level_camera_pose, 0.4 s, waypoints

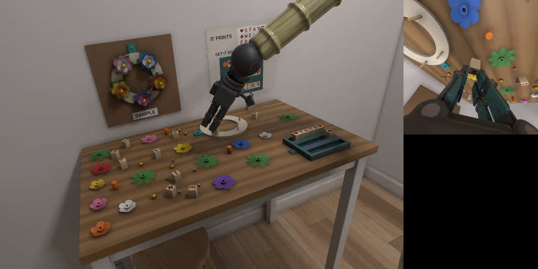R 0 350 749, -47 86 19, -38 0 -93, 19. Base. Camera 1235, -4 46 89, 100 9 0
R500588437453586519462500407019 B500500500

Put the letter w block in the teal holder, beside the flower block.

R537588436450587503494500400011
